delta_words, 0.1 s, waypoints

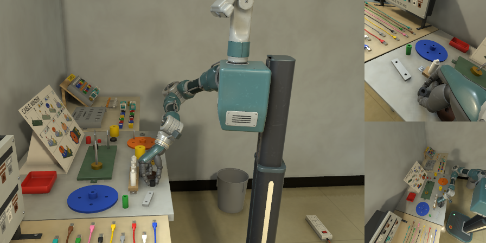R -97 620 1111, 12 95 -30, -93 0 -37, 7, tips 15 29 124, 16 60 126, 6 44 71, -10 41 63, -21 40 57. Base. Camera 1456, 1 32 95, 100 -3 0

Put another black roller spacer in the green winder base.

R up 7 ccw 1 close 7t501513496i502488496m500500497r500500499l501500499 B500500500
